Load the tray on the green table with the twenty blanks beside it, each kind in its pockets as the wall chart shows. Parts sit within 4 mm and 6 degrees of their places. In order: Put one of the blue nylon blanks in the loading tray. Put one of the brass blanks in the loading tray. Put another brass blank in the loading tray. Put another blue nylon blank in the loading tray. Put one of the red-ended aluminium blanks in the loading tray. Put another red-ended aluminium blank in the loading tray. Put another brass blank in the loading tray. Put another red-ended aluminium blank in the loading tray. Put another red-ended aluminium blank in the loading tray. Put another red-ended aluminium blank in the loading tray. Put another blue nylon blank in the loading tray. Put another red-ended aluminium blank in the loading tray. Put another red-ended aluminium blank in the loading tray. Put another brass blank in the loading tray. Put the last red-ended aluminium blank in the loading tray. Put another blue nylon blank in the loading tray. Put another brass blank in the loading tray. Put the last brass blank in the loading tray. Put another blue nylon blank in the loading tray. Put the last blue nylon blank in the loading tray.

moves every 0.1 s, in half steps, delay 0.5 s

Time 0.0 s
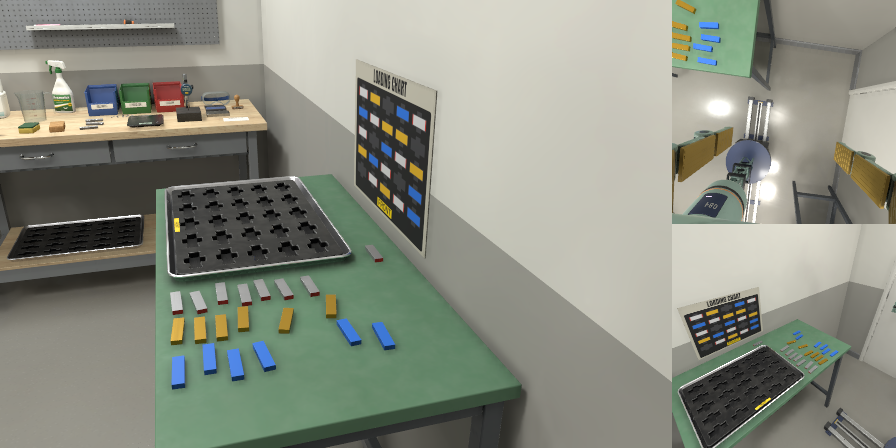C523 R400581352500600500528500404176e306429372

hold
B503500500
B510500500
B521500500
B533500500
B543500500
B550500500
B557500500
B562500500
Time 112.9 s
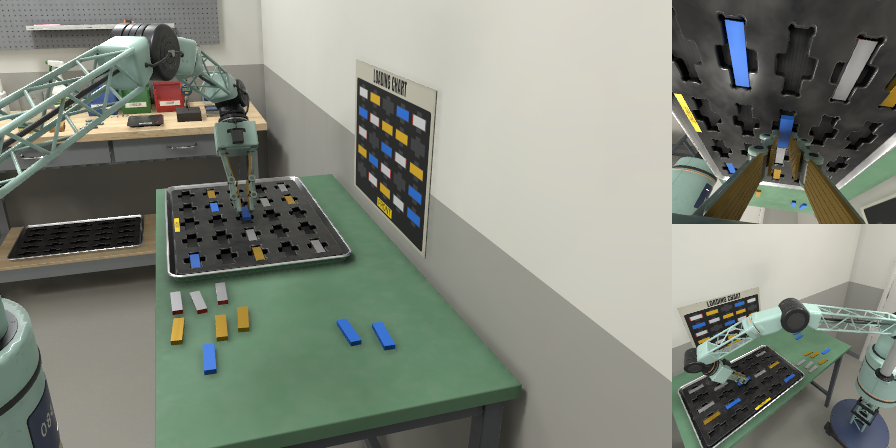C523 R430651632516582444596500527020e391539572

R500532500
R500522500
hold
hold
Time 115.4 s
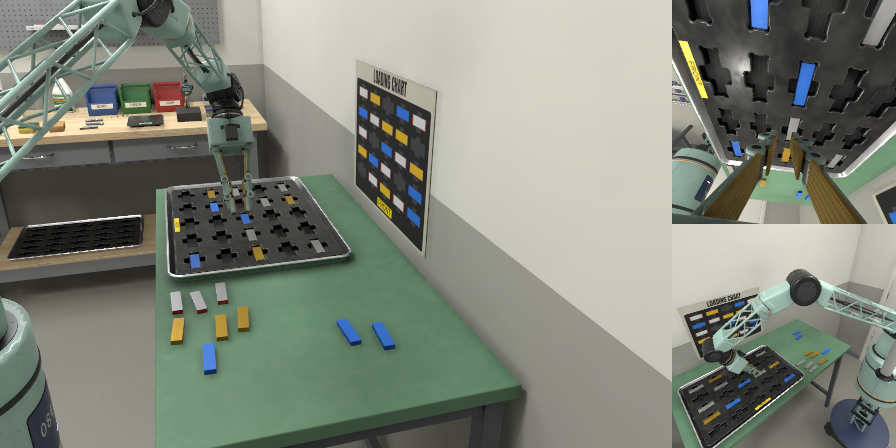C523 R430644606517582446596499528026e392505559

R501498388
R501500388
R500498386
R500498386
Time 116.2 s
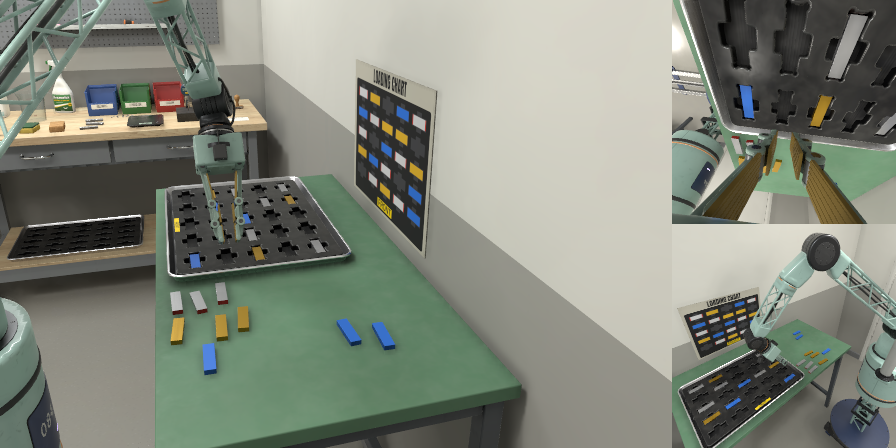C523 R431644559516582445596499527026e396478540

R500540451
R500536473
R499522489
R499510498
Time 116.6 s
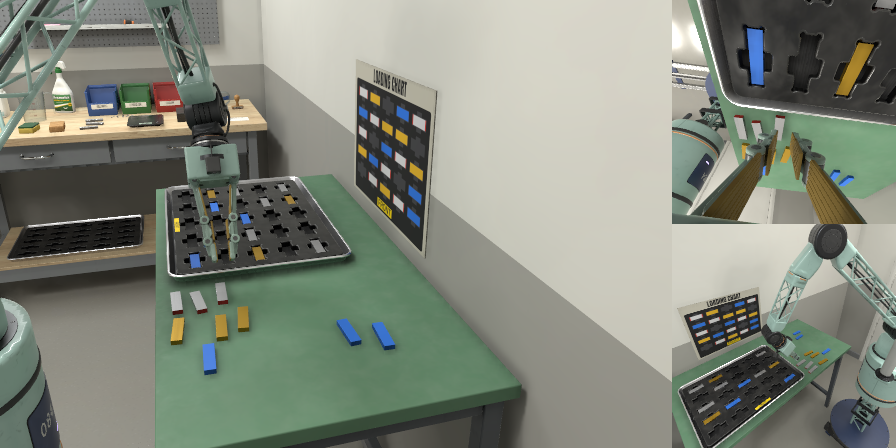C523 R431646536515582445596499526026e399471533

hold
hold
R501510502500500500503
R501520502
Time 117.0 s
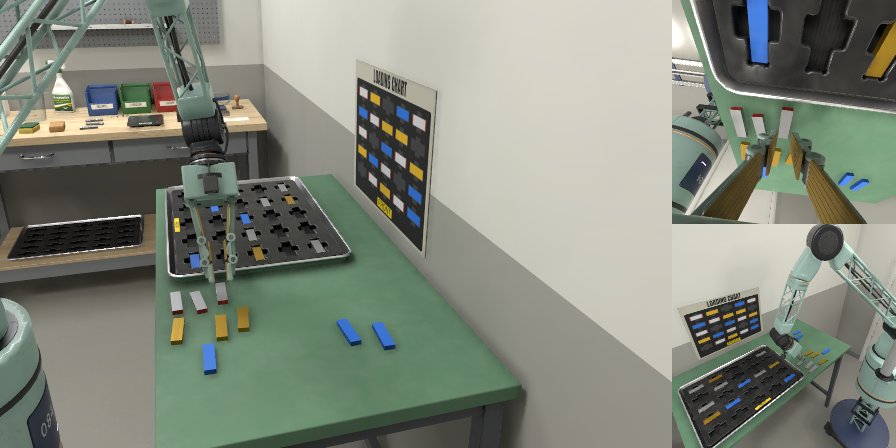C523 R431653528515582445597500526026e402474535

R500526500
R500522500
R500512500
hold
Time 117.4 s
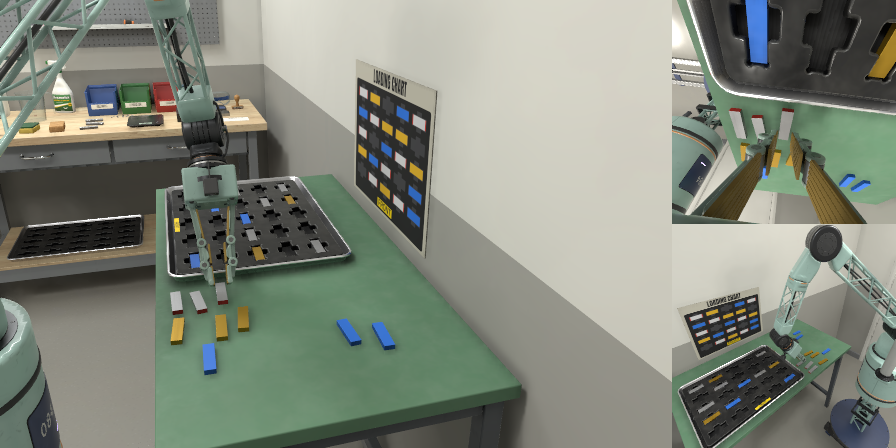C523 R431654529515582444597500526026e402475535

R500500500
hold
hold
hold
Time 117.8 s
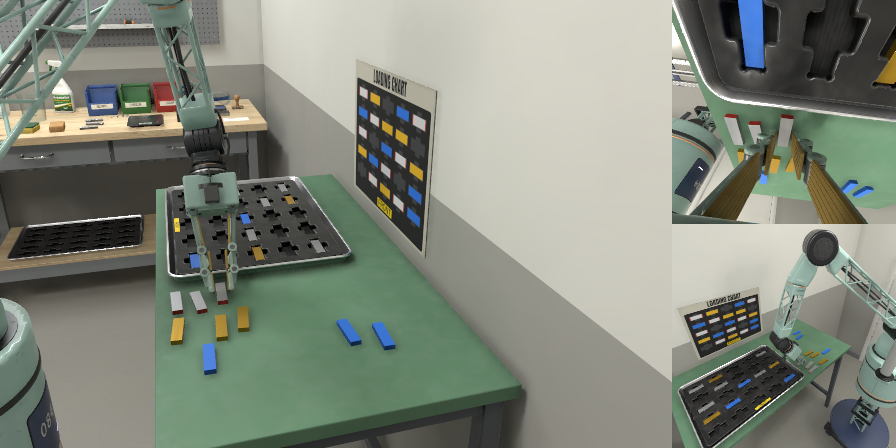C523 R431658529515582444597500526029e403478538

R500500500500500500481
hold
hold
hold
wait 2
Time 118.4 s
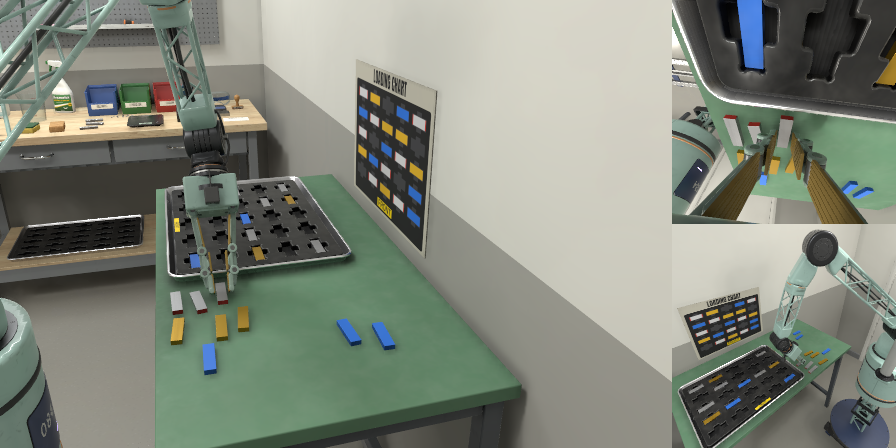C523 R431658529515582444597500526029e403478538

R500492500
R500478500
R498458505
R497440517
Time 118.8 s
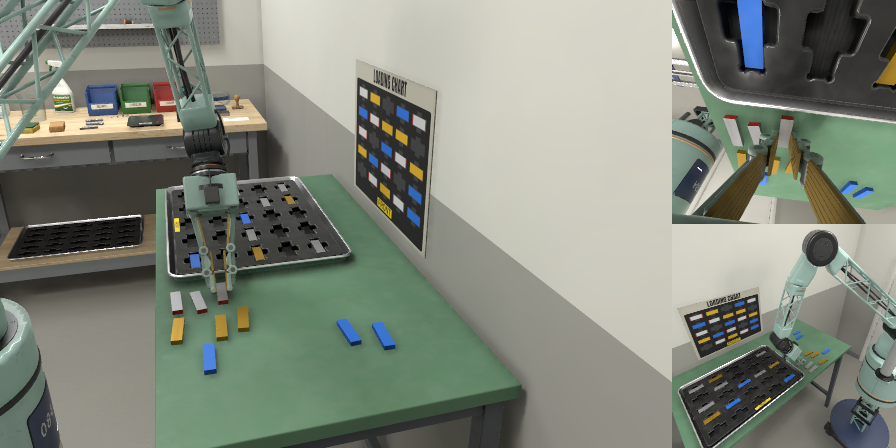C523 R431658529515582444597500526021e403478538

R492440542
R485454574
R482476598
R480492608
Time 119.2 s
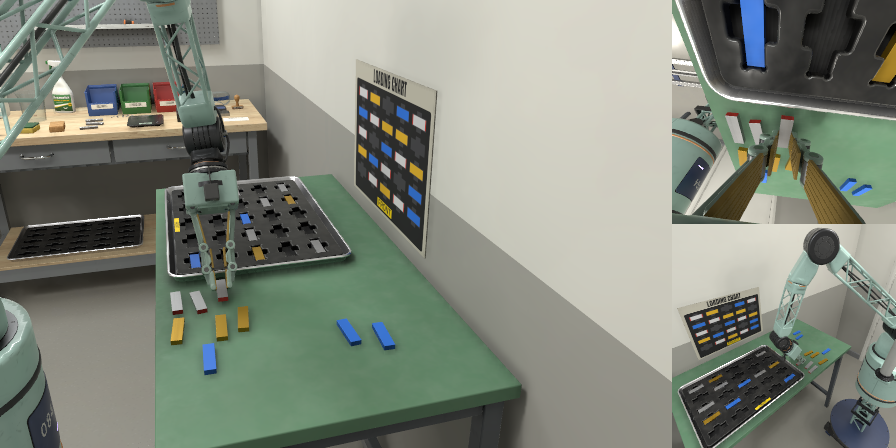C523 R431655529515582445597500526020e402477537

R480502608
R480506608
R478504609
R480502608
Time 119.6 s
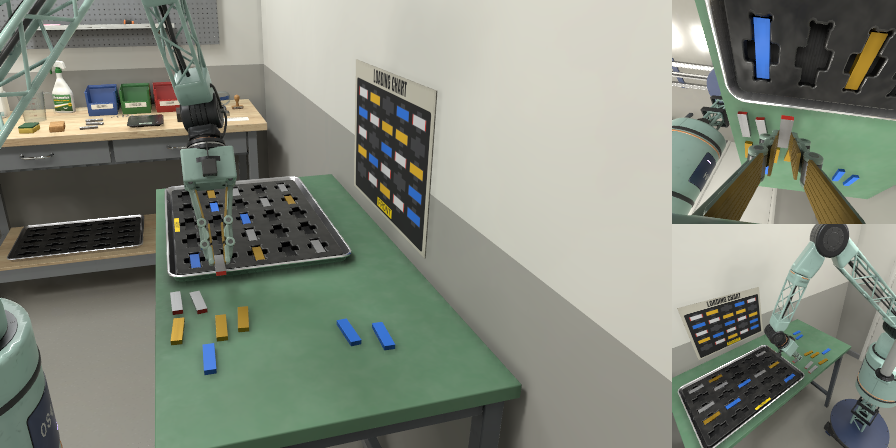C523 R429644540515582445597500526020e398470533

R479504606503498501500
R480504608
R478504609
R478504609
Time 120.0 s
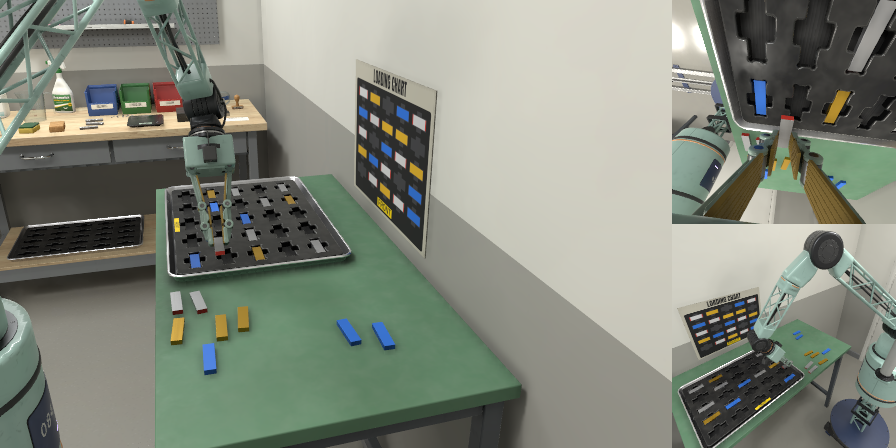C523 R424643562515581443597500526020e392478542

R480506608502498499500
R480506608
R480508608
R480512608
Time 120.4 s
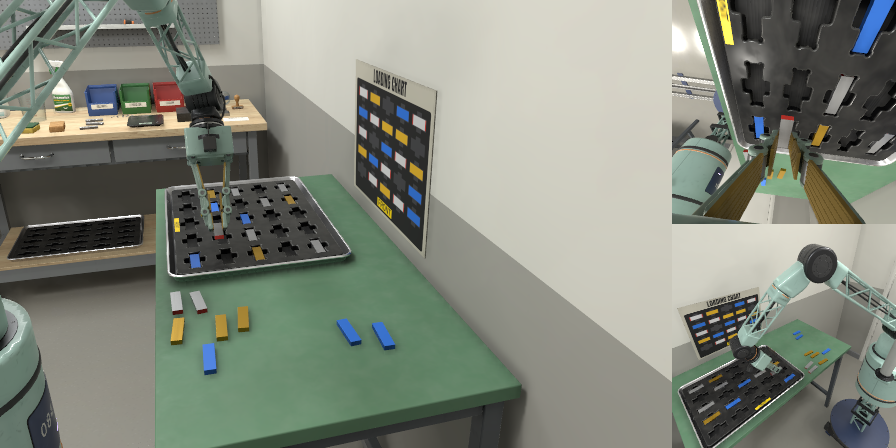C523 R420643585515581444597501526020e388489551

R482522594
R484536572
R491540545
R496536524502498499500
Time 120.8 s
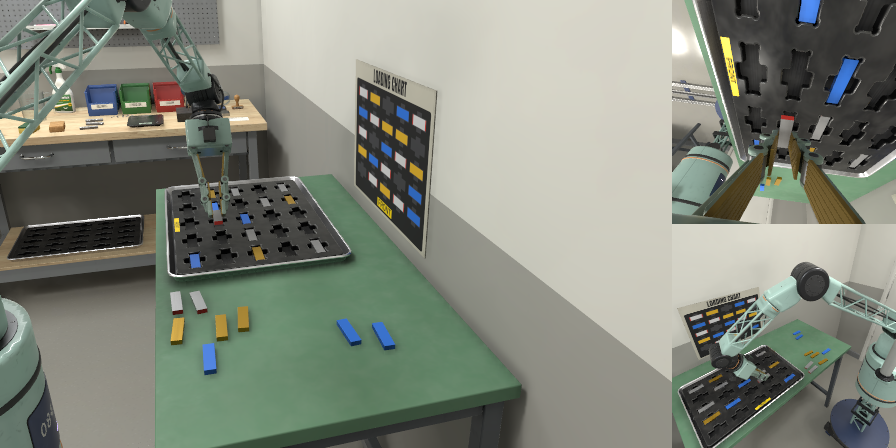C523 R415643607515581444596501527020e384503560

R500522509
R501512502
hold
hold
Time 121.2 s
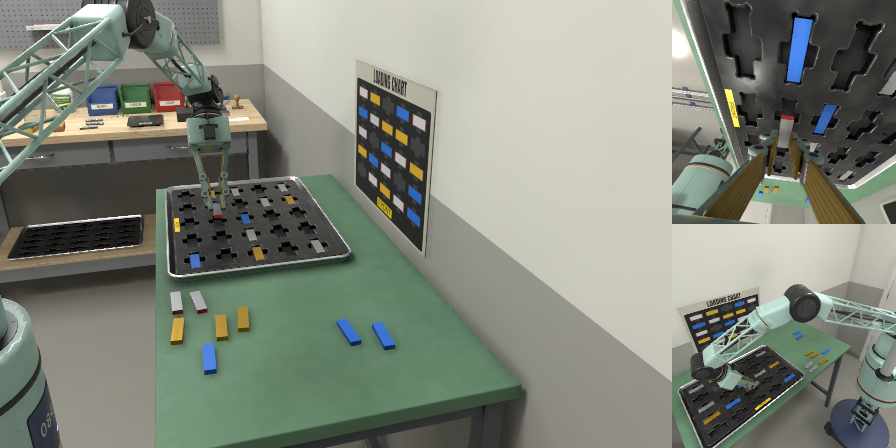C523 R411648625515581444596501527020e381522569

hold
R500508500
R499516498
R499526498
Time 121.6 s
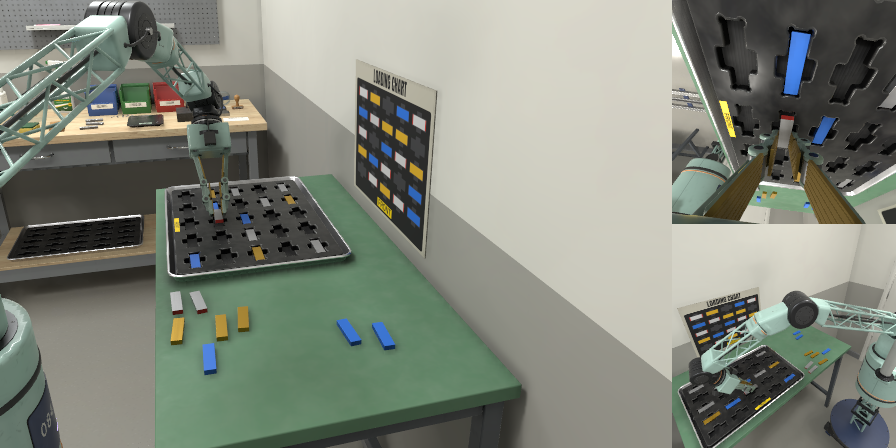C523 R411651627516581444596500528020e380528571

R500530500
R501522502
R500510500
hold
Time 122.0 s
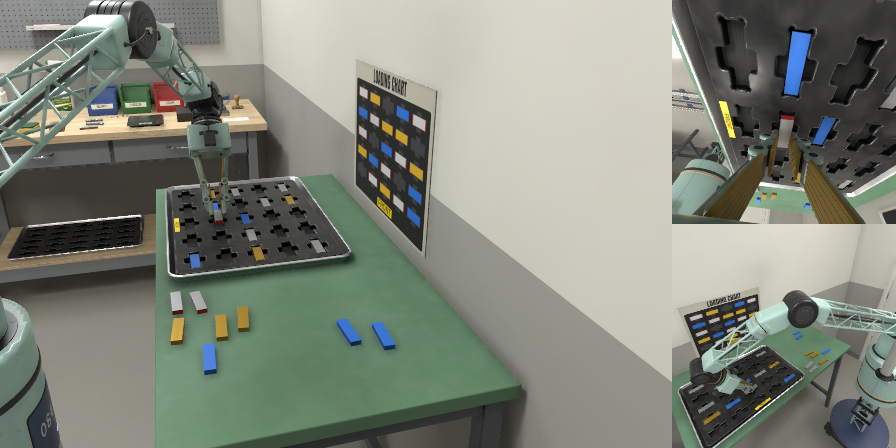C523 R411653627516582444596500527020e380528571

hold
R500500500500500500510
R500500500500500500505
hold
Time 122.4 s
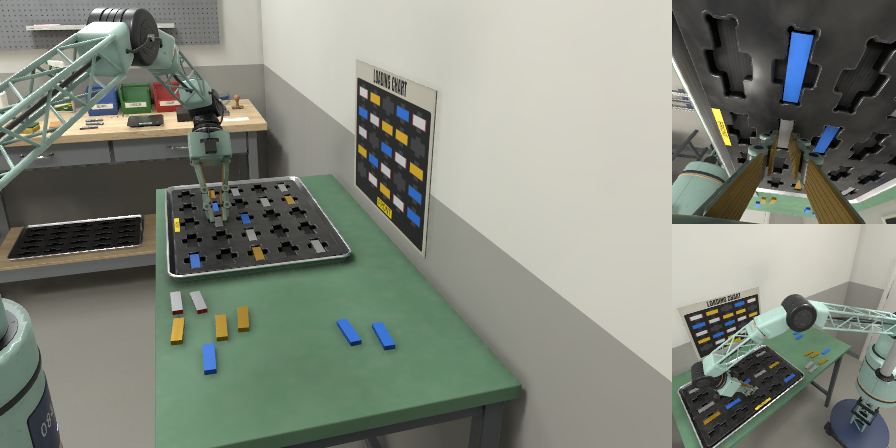C523 R411657627516581444596500527020e380531572

hold
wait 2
R500498500
R500484500
R501466497
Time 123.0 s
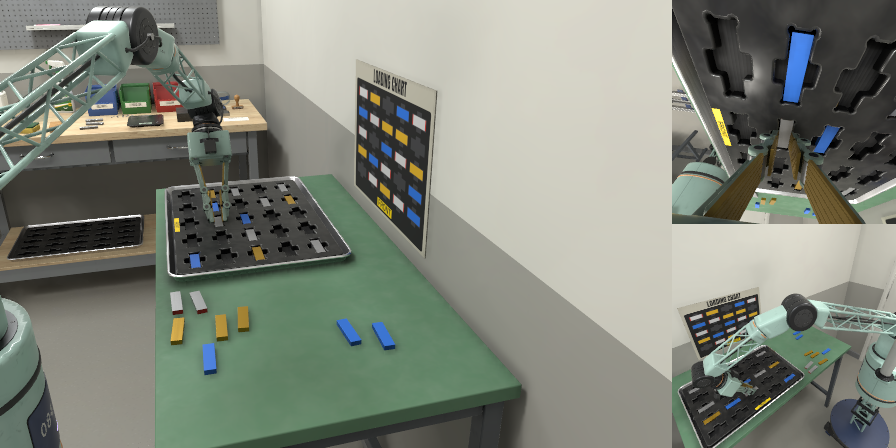C523 R411657627516582445596500528021e380531572

R500448482
R503442461
R505454428501498502500
R508476403503496501500
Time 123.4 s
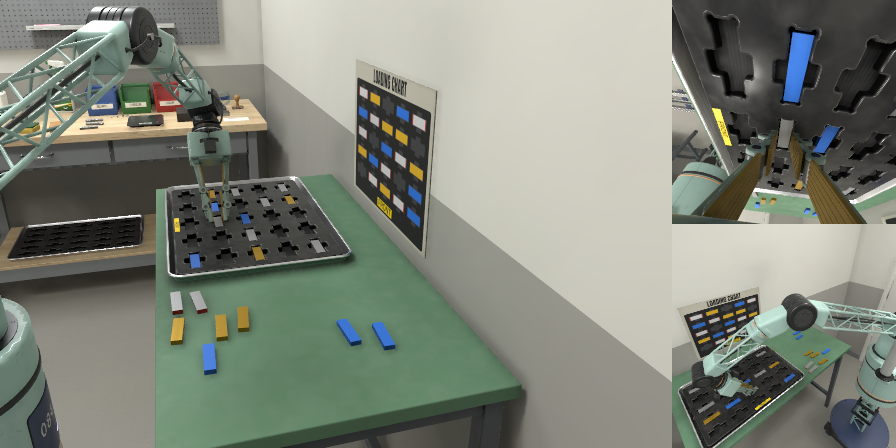C523 R411656627516582444596500528026e380530572

R509492386503496501500
R510494384501496502500
R510496384501496502500
R510498384501498502500
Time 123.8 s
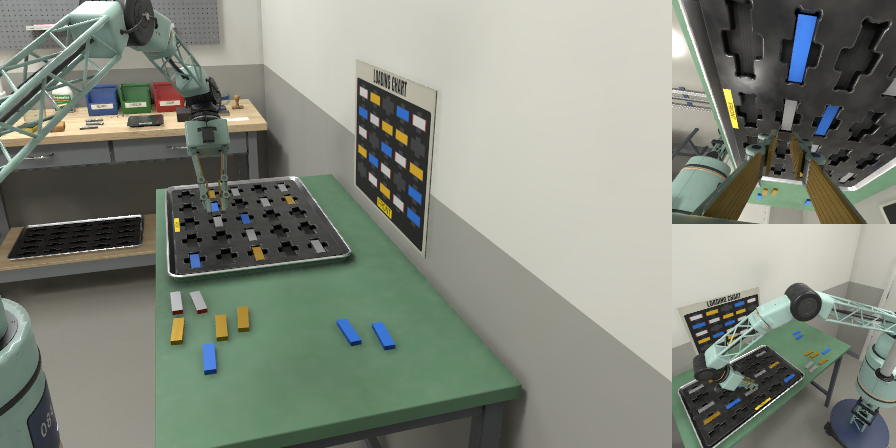C523 R411647621516582445596500528026e380520568

R508498385501498502500
R509498386501498502500
R510498384501496502500
R510498384
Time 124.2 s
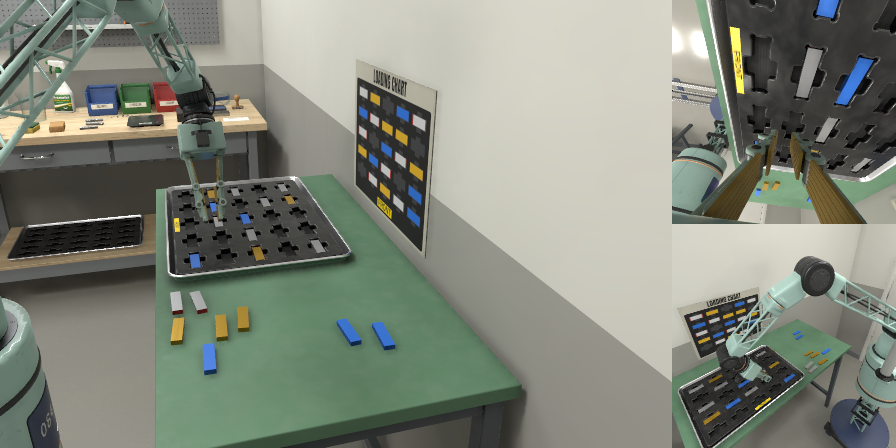C523 R413645598518583448595499532026e381498558

R510500384499498503500
R510498384499496503500
R510498384501496502500
R508500385501496502500
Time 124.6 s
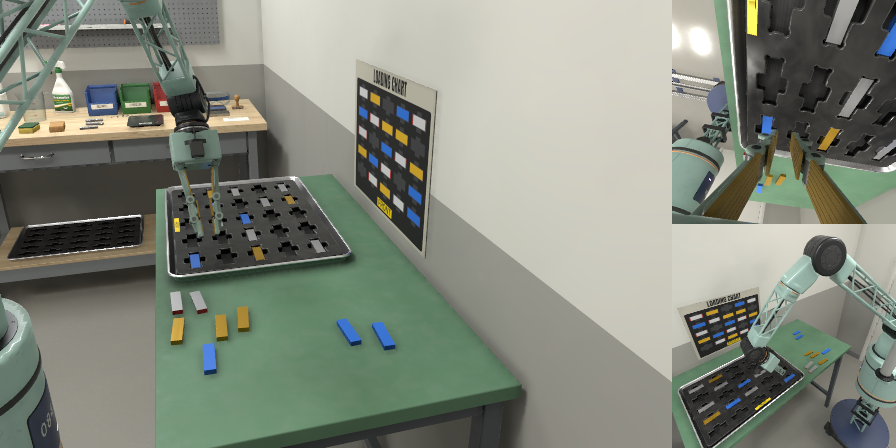C523 R416645570519585451594499535026e384478544

R510504384
R510510388499498503500
R507522410498498501500
R506532435498498501500
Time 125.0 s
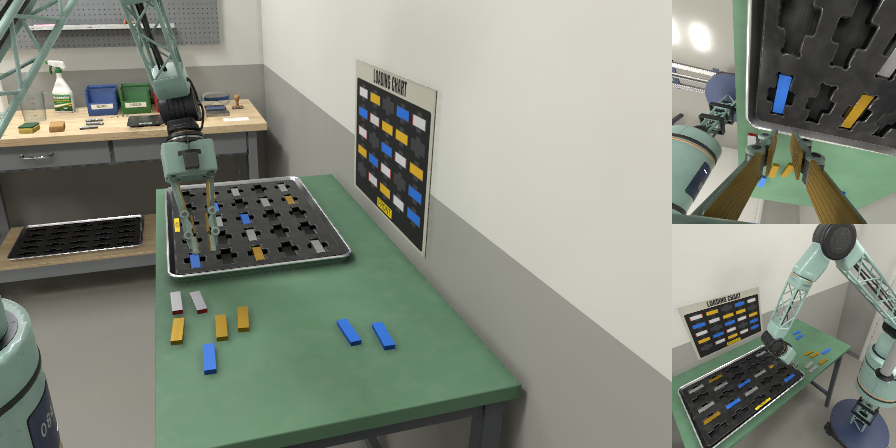C523 R418645549520586452593499537026e386470537

R503534465
R502526486
R500514496
hold
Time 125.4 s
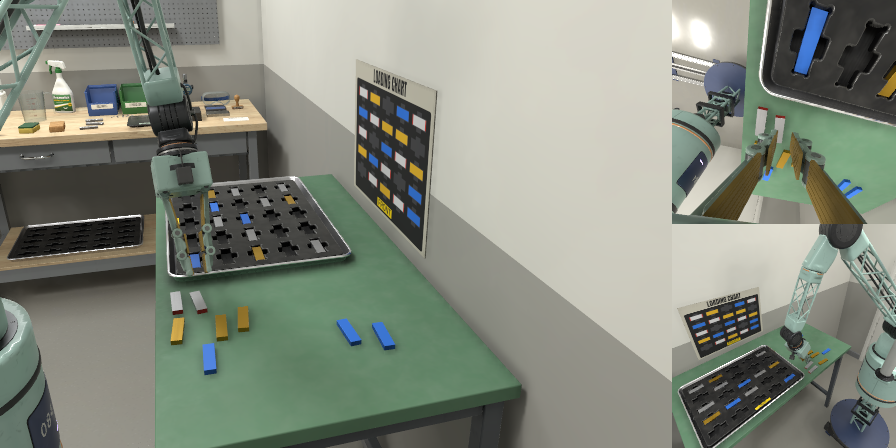C523 R419647526520587455592500539026e390462528

hold
hold
R500510500500500500503
R500520500
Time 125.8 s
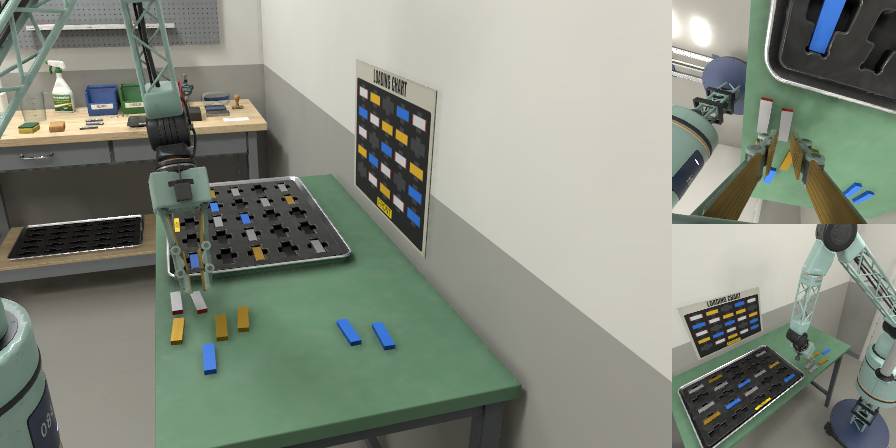C523 R420653519520587454592500540026e393465530

R501526502
R501522502
R500512500
hold
hold
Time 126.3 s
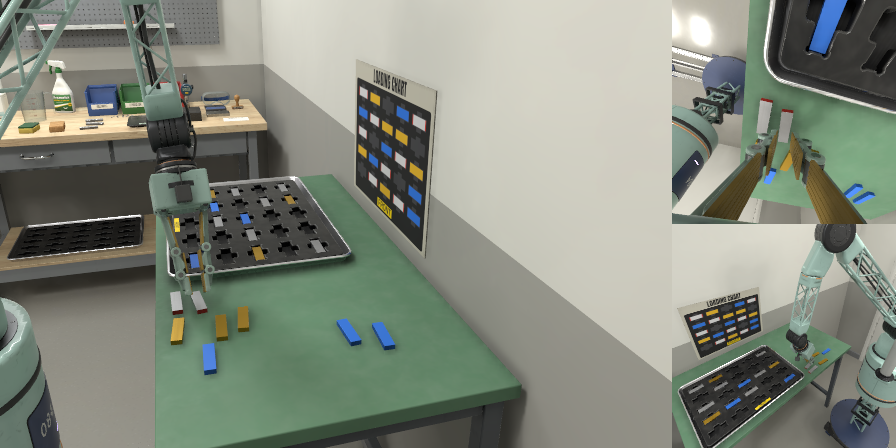C523 R420654519520587454592500540026e394466530

hold
R500500500500500500481
hold
hold
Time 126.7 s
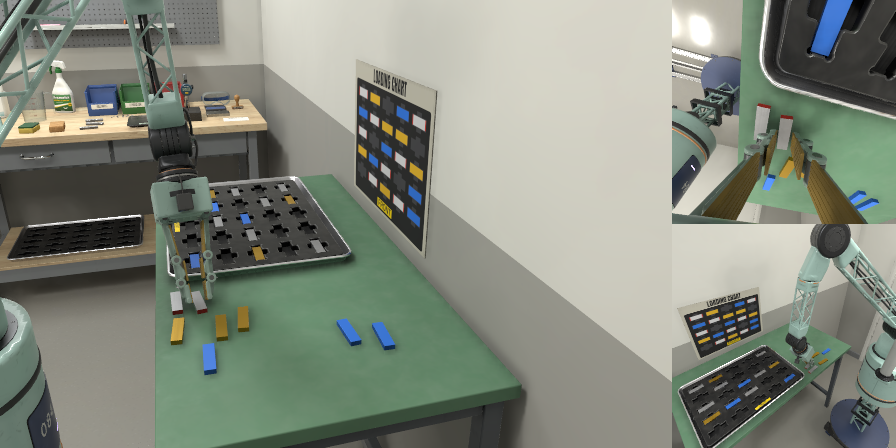C523 R420658519520586454592500540029e395470534

hold
hold
hold
R500498500
R500484500
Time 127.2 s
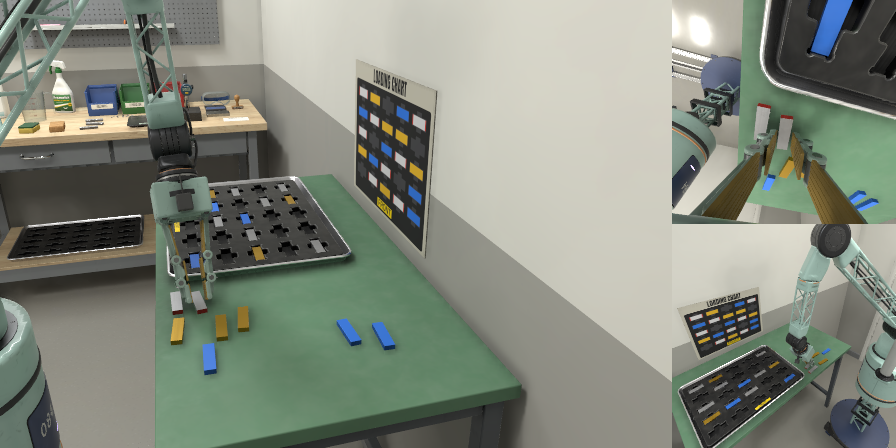C523 R420658519520586454592500540029e395470533

R498468505
R493450521
R489442546500502500500
R479452575
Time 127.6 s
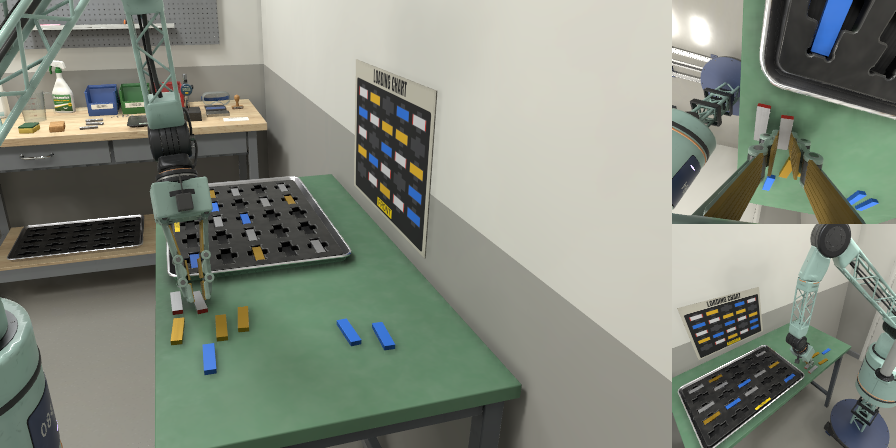C523 R420658519520586454592500540020e395470533

R474472600498504501500
R472492614
R471500617498504501500
R470504615
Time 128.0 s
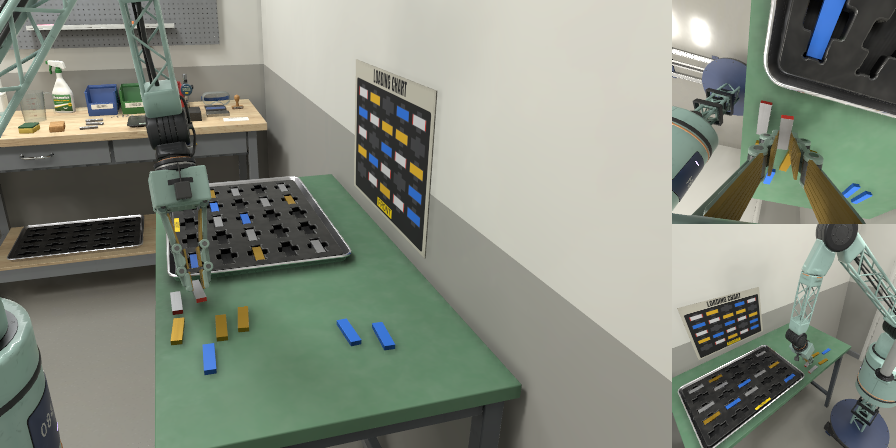C523 R419649523520587455592500540020e391462528

R470504615502504499500
R470502615
R469502618504502500500
R470504615504502500500
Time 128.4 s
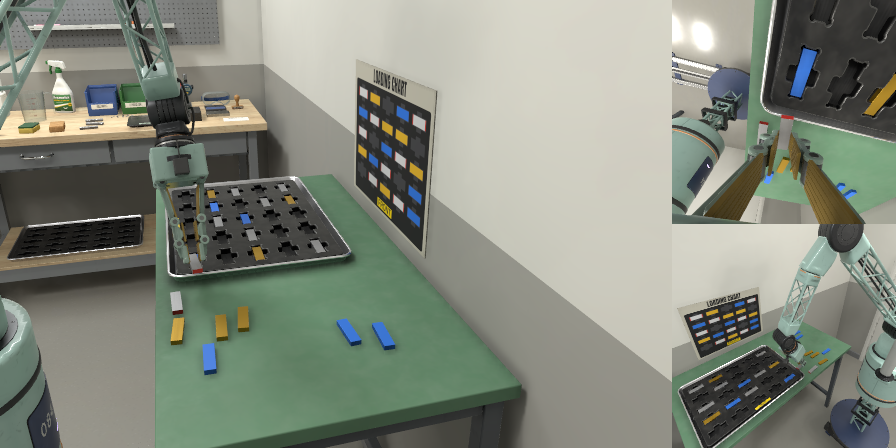C523 R413644545519586452593501538020e384466534

R470504615503504501500
R470504615503504501500
R470504615
R470504615504502498500
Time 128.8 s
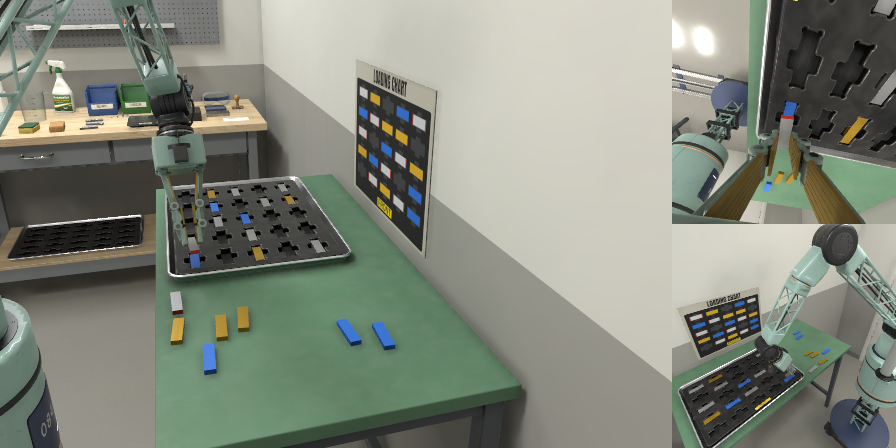C523 R406644569518586452594500535020e378475543

R471504617504504498500
R468504616503504501500
R470504615503502501500
R470506615503502501500
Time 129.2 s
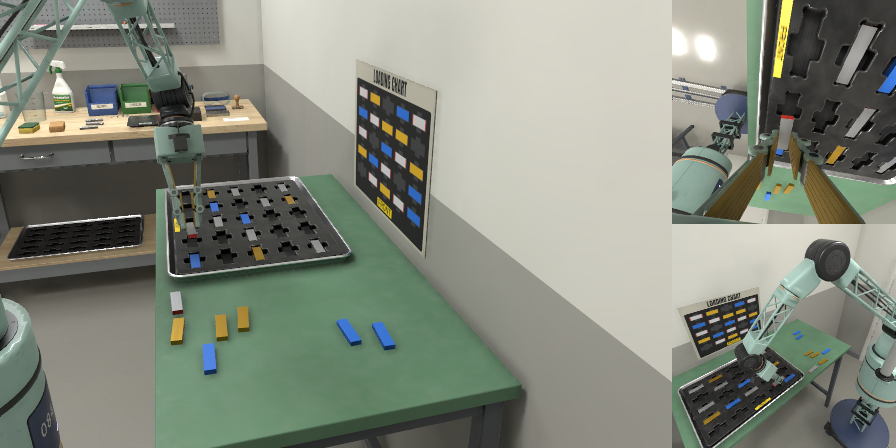C523 R400644592516586451594501533020e374487552

R471506613502504499500
R471506608
R474508600502502499500
R476516588
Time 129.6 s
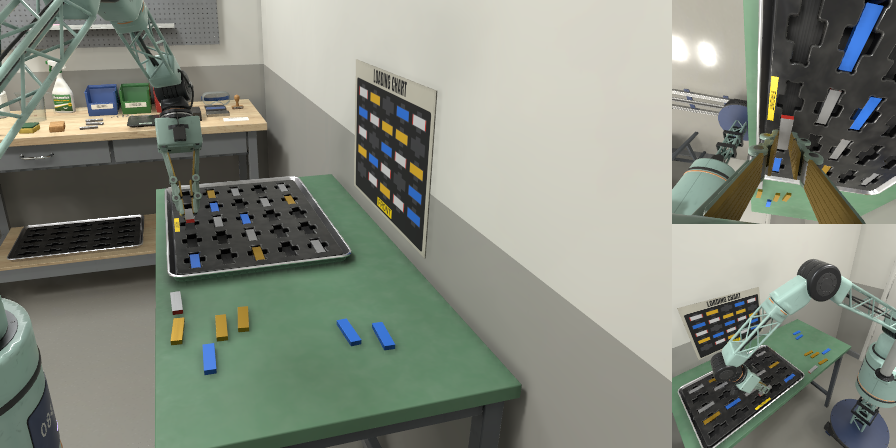C523 R393644616515586451595501531020e370503562

R483530573502502499500
R486536549
R493534526
R497522508
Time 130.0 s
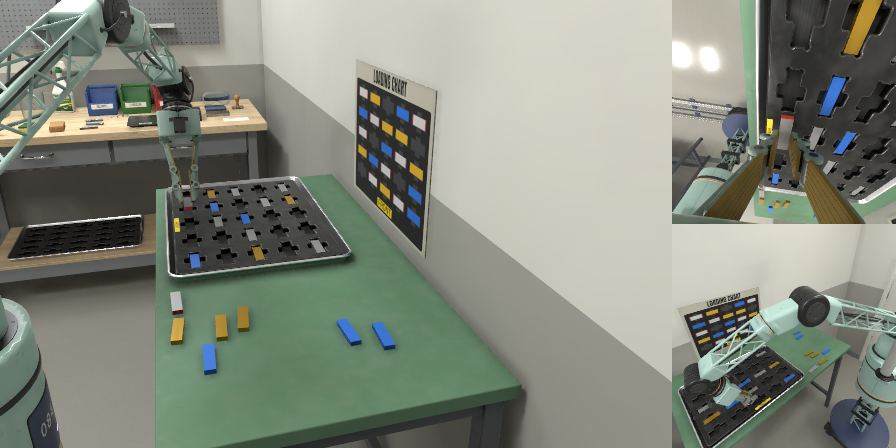C523 R387644639514586451596501528020e367526572

hold
hold
hold
R501502502
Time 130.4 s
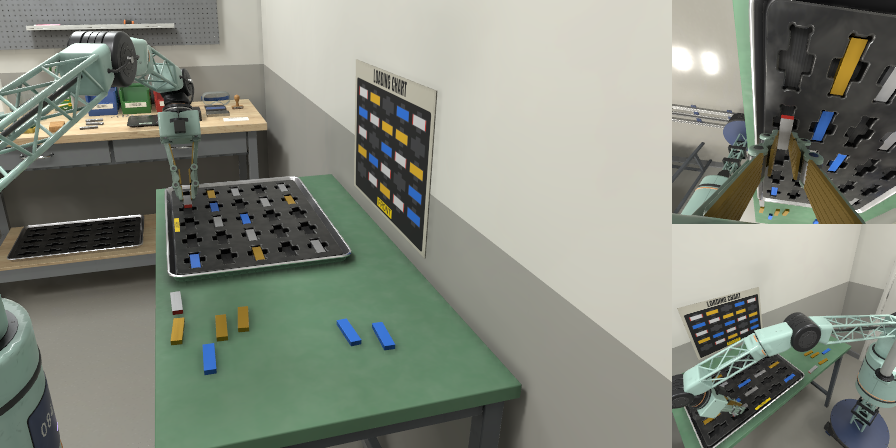C523 R384650650514586451596500527020e365546577

R500510500
R500518500
R498526501
R498530501
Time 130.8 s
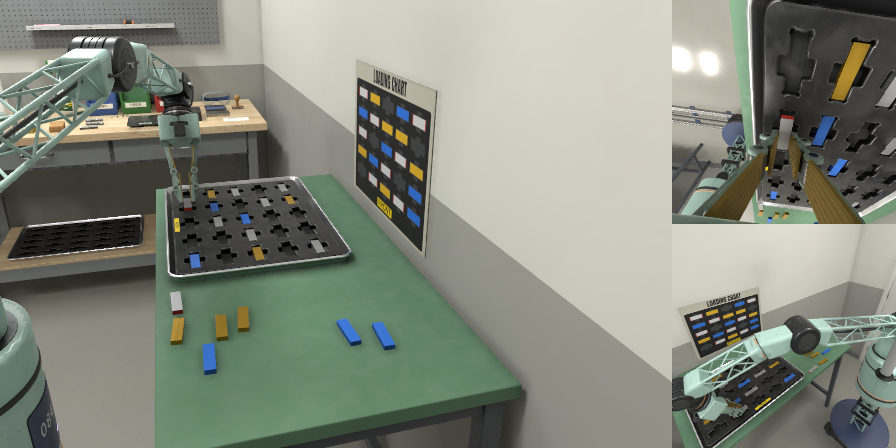C523 R384651650514586451596500528020e365546577

R500520500
hold
R501500502503500501500
hold
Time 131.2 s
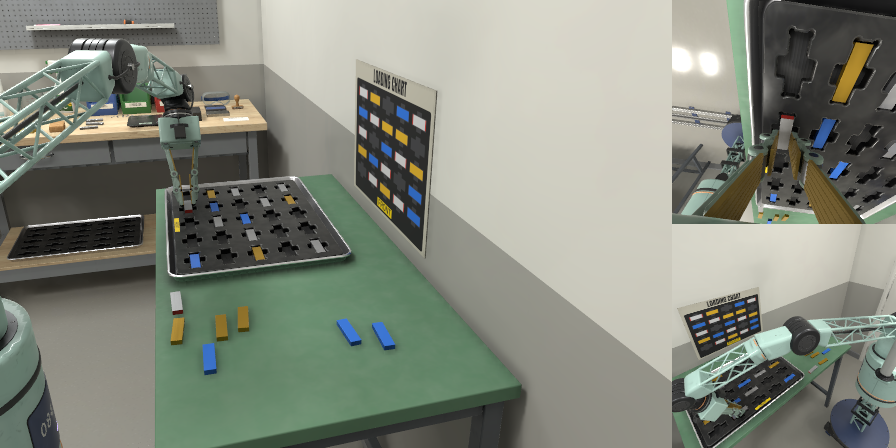C523 R384654650514586451596500527020e365549578

R500500500
R500500500500500500510
R500500500500500500505
hold
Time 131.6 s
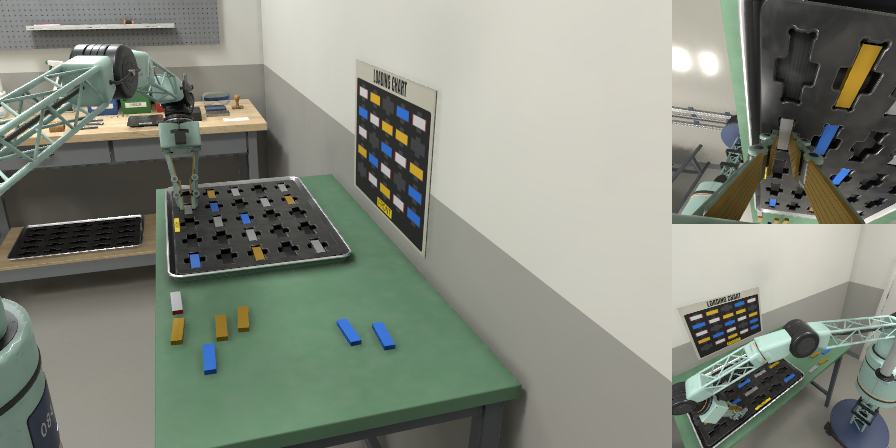C523 R384657650514586451596500528020e365550578

hold
R500498500
R500484500
R501466497
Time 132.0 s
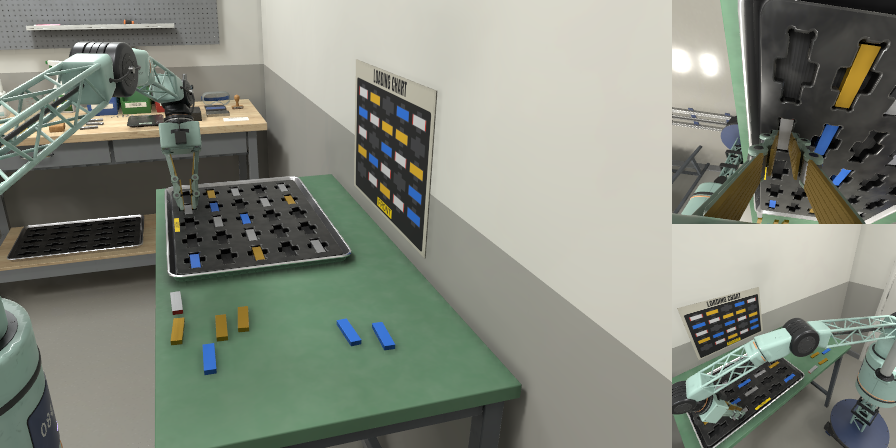C523 R384657650514587452596500528020e365550578

R503448483
R507442465
R511456441497502499500
R515476421
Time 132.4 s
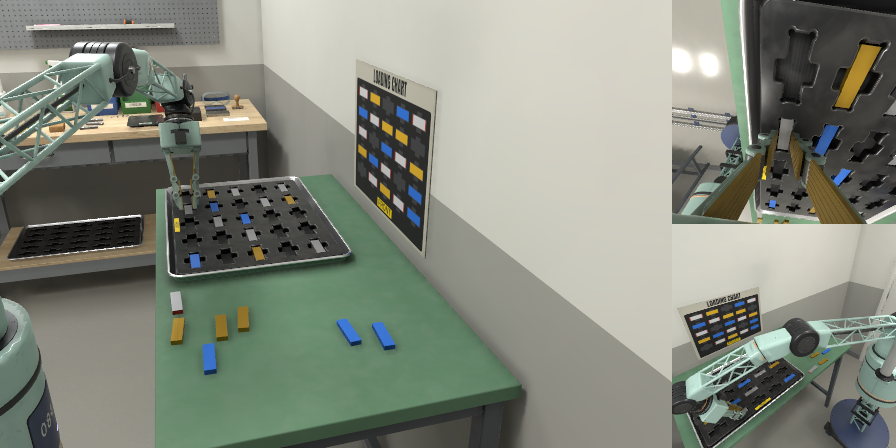C523 R384656650514586452596500528026e365549578

R518492406
R520494396498502501500
R520496392498504501500
R519498390
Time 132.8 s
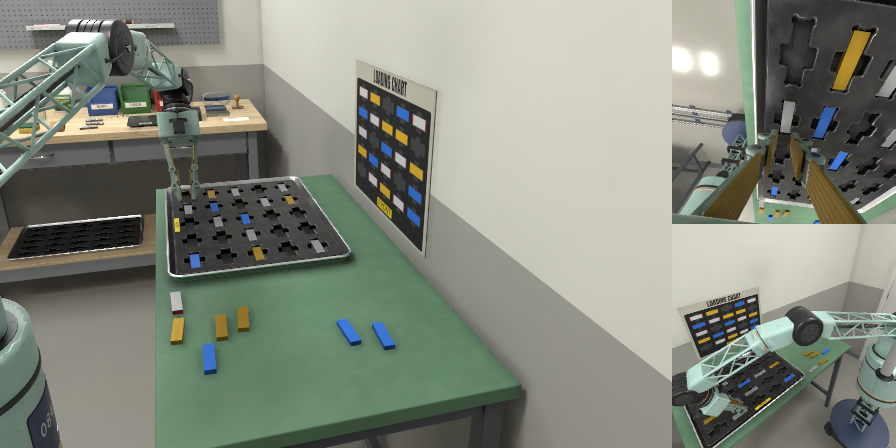C523 R385647645514587452596500528026e365537575

R521496389
R521496389496502500500
R522498391496504500500
R522498391496504500500
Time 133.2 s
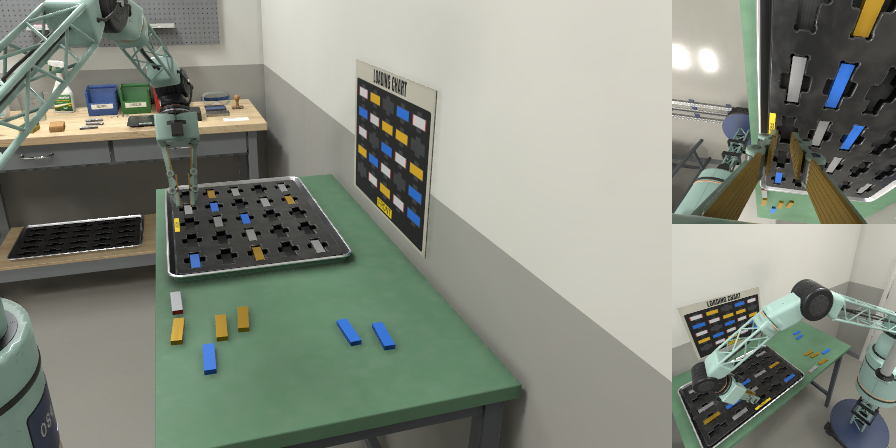C523 R390646622514586451597499526026e368509565

R521498389
R519498390496502500500
R520500392
R522500391494504501500
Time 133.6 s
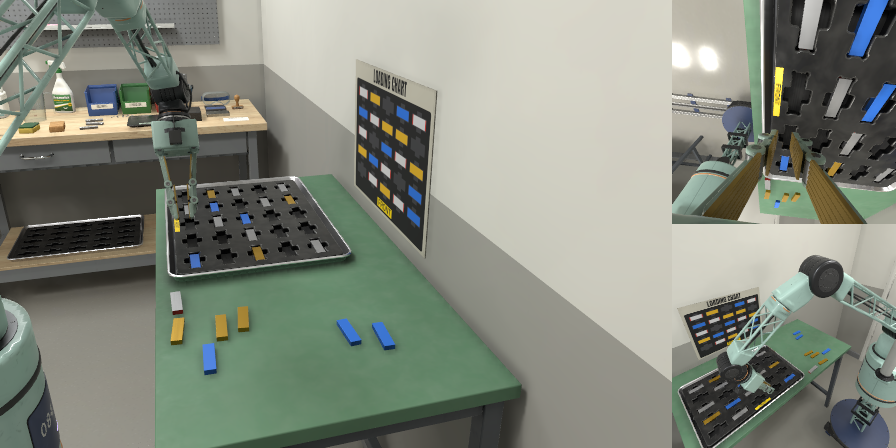C523 R394645602514586450597499525026e371495558

R521498389
R522498391
R522498391496502500500
R522500391
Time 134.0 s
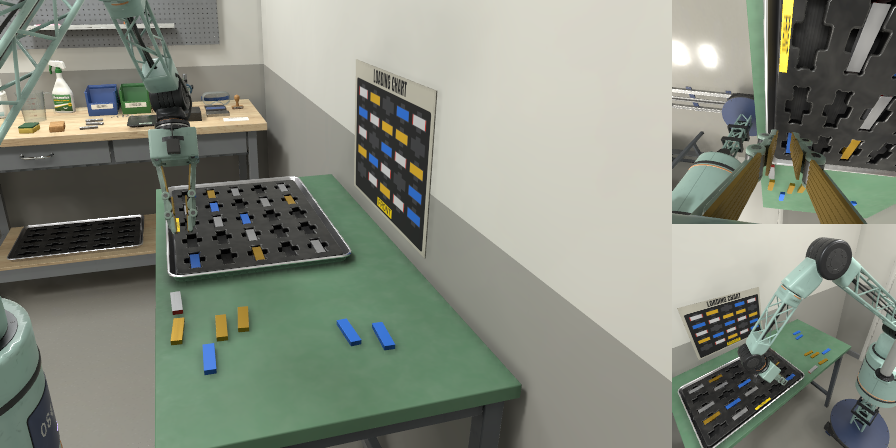C523 R399645576513585449597499524026e376480547

R521500389495504498500
R521498389
R522500391496502500500
R522500391496502500500
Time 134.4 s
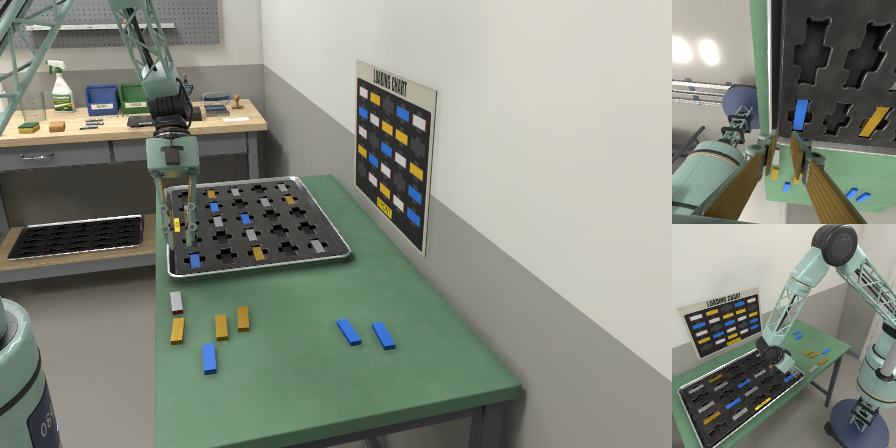C523 R403645553512585448598500522026e381472539

R522500391
R522500391496502500500
R522502391495502498500
R521508394495502498500
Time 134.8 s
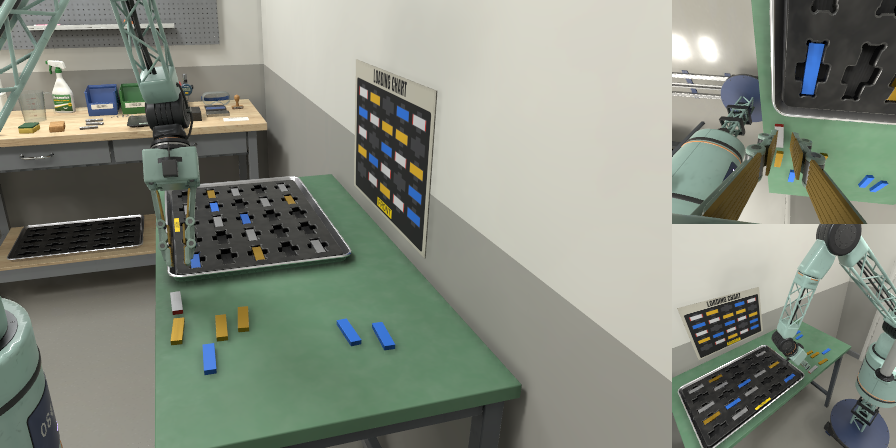C523 R407645533511584447598500521026e385467533

R517518407
R514532429
R509536455
R505530479
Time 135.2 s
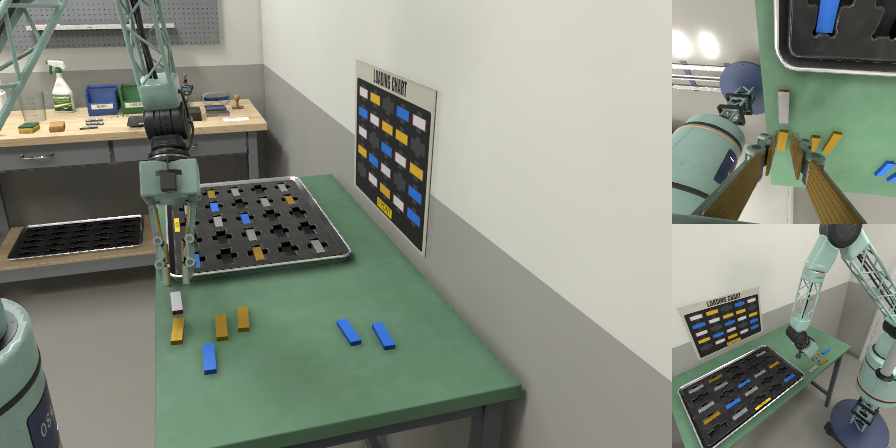C523 R412645510510583446598500519026e392462526

R502516495
R500508500
hold
hold
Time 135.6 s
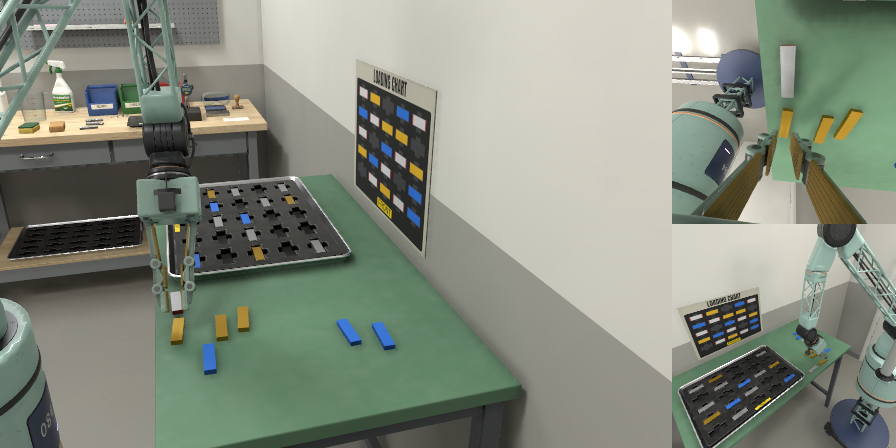C523 R416651492510583444598500518026e401464525

R501502502500502500503
R501510502
R500520500
R500524500
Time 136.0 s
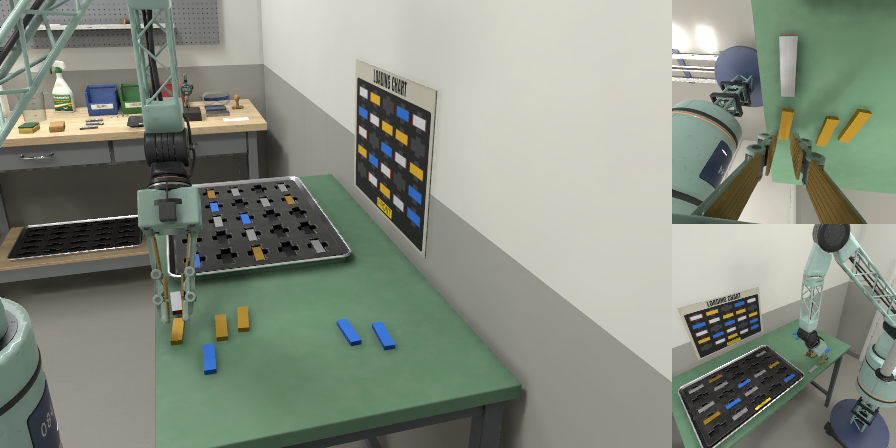C523 R416653491511582444598500519026e402466527

R500522500
hold
R500504500
hold
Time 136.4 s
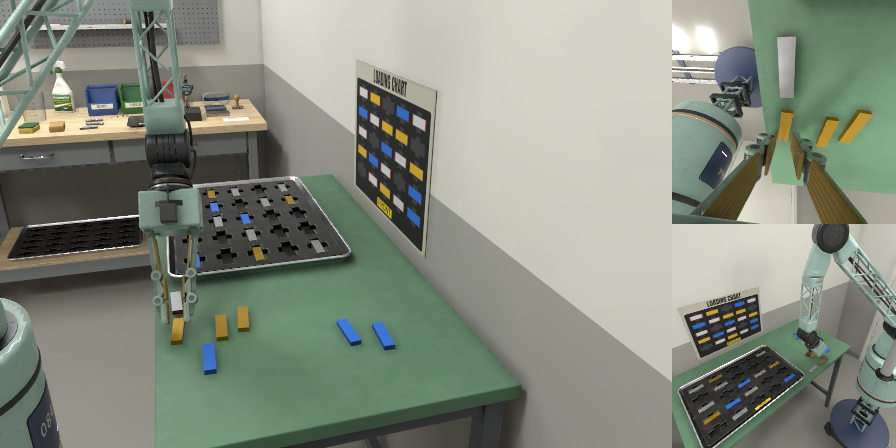C523 R416654491510582444598500518029e403467528

R500500500
R500500500500498500481
hold
R500500500500500500500
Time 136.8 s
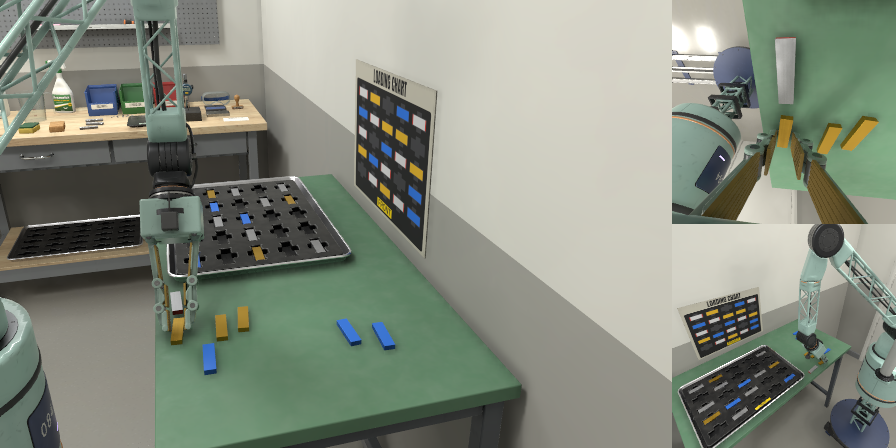C523 R416658491510582443598500518029e404471531

hold
hold
hold
R500498500
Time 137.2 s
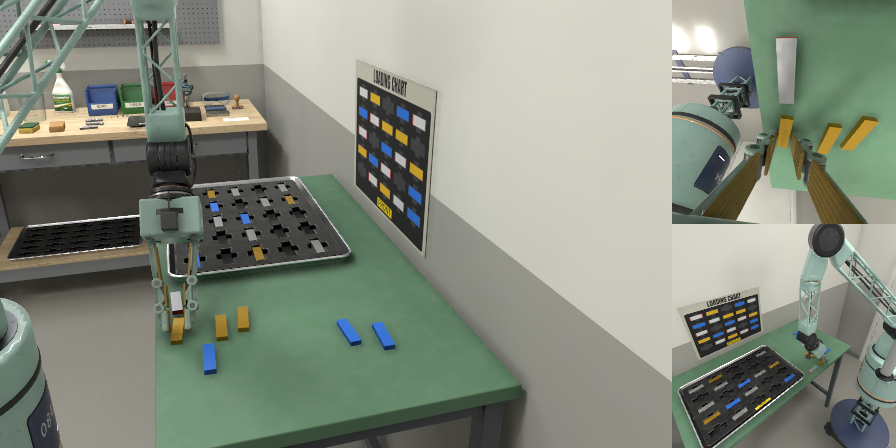C523 R416658491511582444598500518029e404471531

R499484503
R498468505
R495448522
R493442544
R487452573498498501500
